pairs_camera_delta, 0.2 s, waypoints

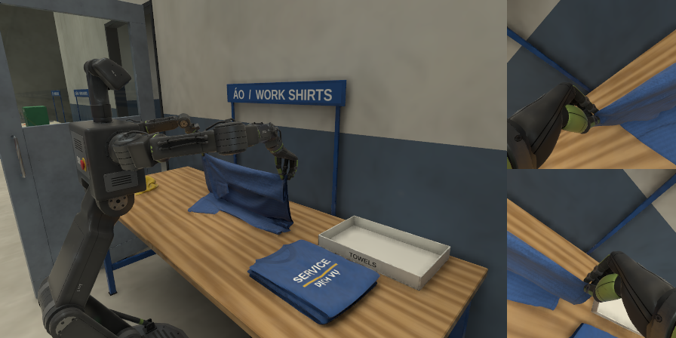R 127 30 1273, 3 96 27, 76 -20 61, 0, tips 15 37 125, 22 51 126, 3 50 126, -13 47 122, -28 49 110. L -275 -87 1743, 4 96 26, -76 20 -62, 1, tips 15 -35 125, 21 -51 126, 3 -51 125, -13 -48 122, -27 -49 109. Base. Camera 619, -3 -96 -26

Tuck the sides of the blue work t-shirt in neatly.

R: position x=+0 y=+0 z=+0 thumb thumb_x=+6 thumb_y=+39 thumb_z=-21 index index_x=-3 index_y=-23 index_z=-12 middle middle_x=+2 middle_y=-11 middle_z=-6 ring ring_x=+0 ring_y=+0 ring_z=+0 little little_x=+0 little_y=+0 little_z=+0 | L: position x=+0 y=+0 z=+0 grip=-1 thumb thumb_x=+5 thumb_y=-40 thumb_z=-21 index index_x=-3 index_y=+23 index_z=-11 middle middle_x=+1 middle_y=+10 middle_z=-5 ring ring_x=+0 ring_y=+1 ring_z=+0 little little_x=+0 little_y=+0 little_z=+0
